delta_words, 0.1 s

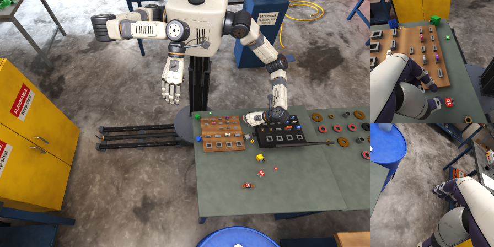R -51 639 526, 0 100 0, -22 0 -98, 96, tips 15 -12 123, 21 106 124, 4 106 125, -13 107 122, -28 104 102. L 343 1065 665, -5 83 55, 98 -7 21, 2, tips 15 -35 124, 16 -59 125, 6 -43 74, -10 -40 66, -22 -39 60. Base. Camera 2019, -3 86 50, 100 4 0

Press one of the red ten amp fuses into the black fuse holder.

R right 0 tipaway 0 L left 1 down 24 tipaway 1 cw 6 tipleft 4 open 1t500500500i500500500m499500500r500500500l500500500
